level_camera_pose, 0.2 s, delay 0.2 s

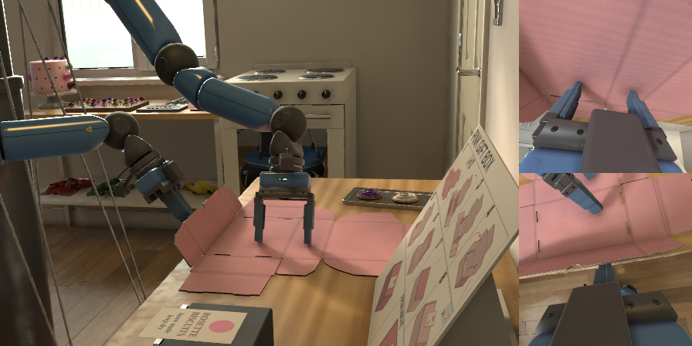R -155 388 1165, 57 81 -14, -23 -1 -97, 0. L 27 416 1127, -9 91 -41, 97 0 -22, 85. Base. Camera 435, -1 25 97, 100 4 0
R461597541557581486477499403000 L507604532491591459597500478085 B500500500

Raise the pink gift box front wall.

R473596539541591490477500403000 L506607532490591459597500477085
